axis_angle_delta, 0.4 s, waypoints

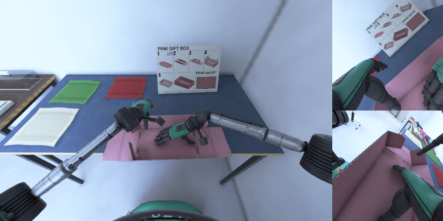R 407 -50 -5, -5 0 -100, 0 100 0, 96, tips 16 -37 105, 26 140 102, 3 151 105, -17 141 102, -31 125 84. L 494 85 109, 25 -4 -97, -96 14 -25, 96, tips 15 12 123, 21 -104 125, 4 -106 126, -13 -107 122, -28 -104 102. Base. Head 0 44. Camera 111 0 576, 67 0 -74, 0 -100 0

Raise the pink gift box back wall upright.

right position: -0.5 -0.1 -0.4; rotation: -0.81 0.49 0.31 0.7; thumb: 0.1 0.1 0.1; index: 0.0 0.0 0.0; middle: 0.2 -0.5 0.5; ring: 0.0 0.0 0.0; little: 0.0 0.0 0.0
left position: 0.6 -0.3 -3.5; rotation: 0.03 -0.39 0.92 7.7; thumb: 0.0 0.0 0.0; index: 0.0 -0.1 0.0; ring: 0.0 0.0 0.0; little: -0.1 0.0 0.0
base: 0.0 0.0 0.0
head: 0.2 -0.1
